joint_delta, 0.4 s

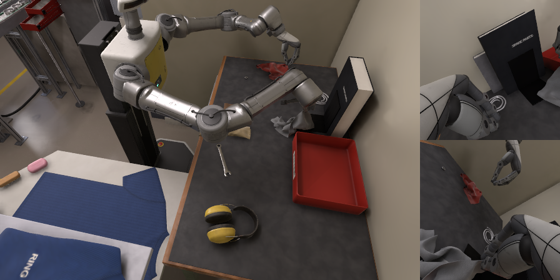R joints 81 41 -57 69 104 -59 -52, 815 -81 1081, 31 11 -94, 6 99 13, 0, tips 18 46 135, 23 58 137, 7 54 136, -11 51 131. L joints 65 53 -43 108 53 -81 63, 733 187 1124, 10 -17 -98, -99 1 -10, 0, tips 18 -46 134, 26 -56 136, 7 -55 135, -11 -56 132. Torso joints 717. Base. Camera 554 -904 1820, -12 61 -78, 98 19 -1

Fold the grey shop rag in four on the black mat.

R505511494536482513534500t503525490i498483494m499492496r500501500 Lt501496499i500502499m500500500r500500500 B500500500
